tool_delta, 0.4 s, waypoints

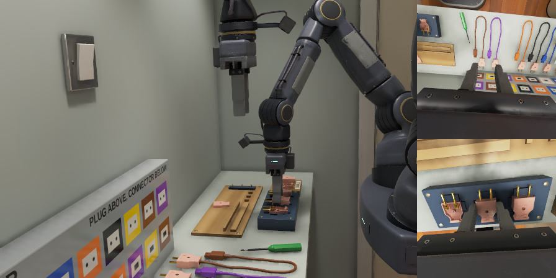R 167 364 1112, 0 100 0, 26 0 97, 35. L 56 91 796, 1 100 0, -25 0 -97, 30. Base. Camera 417, -1 18 98, 100 5 0

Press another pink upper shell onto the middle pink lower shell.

R500500508500500500465 L500500500 B500500500
